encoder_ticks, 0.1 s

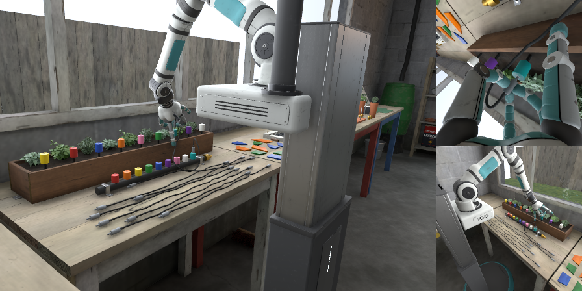R joints 4 51 102 -85 36 54, 647 -191 161, 27 -61 -74, 94 34 7, 9, tips 0 -12 131, 98 -32 141, 7 11 132, -7 11 133, -90 -29 145. Torso joints 872. Base. Camera -385 826 455, 59 -77 -25, -78 -62 5
2096,2628,3208,1080,2463,2657,9,0,-12,131,98,-32,141,7,11,132,-7,11,133,-90,-29,145,872,0,0,2048

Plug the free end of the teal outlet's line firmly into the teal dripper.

2096,2632,3207,1076,2462,2664,0,0,-6,128,100,-32,140,4,5,127,-4,4,126,-89,-29,145,872,0,0,2048
